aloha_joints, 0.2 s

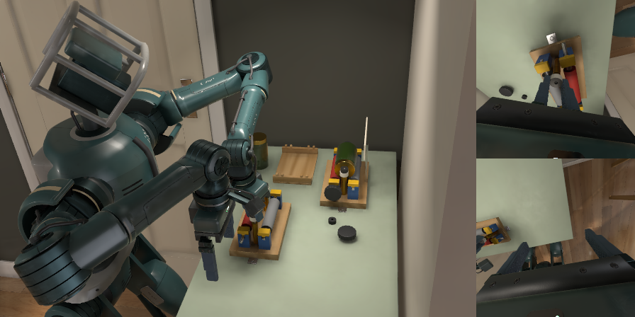R joints 133 51 -108 117 -60 93 -118, 363 -201 270, 0 -1 -100, 0 -100 1, 110. L joints 107 30 -107 125 92 -85 -27, 349 114 113, 10 17 -98, -87 50 -1, 22. Torso joints 381. Base. Camera 635 -919 957, -25 81 -53, 97 23 -9
[1.875, 0.528, -1.873, 2.187, 1.606, -1.481, -0.475, 0.20, 2.316, 0.883, -1.891, 2.039, -1.045, 1.621, -2.051, 1.00, 0.381, 0.000, 0.000, 0.000]

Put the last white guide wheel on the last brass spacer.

[1.863, 0.526, -1.882, 2.186, 1.593, -1.473, -0.472, 0.00, 2.316, 0.883, -1.890, 2.038, -1.044, 1.622, -2.051, 1.00, 0.381, 0.000, 0.000, 0.000]
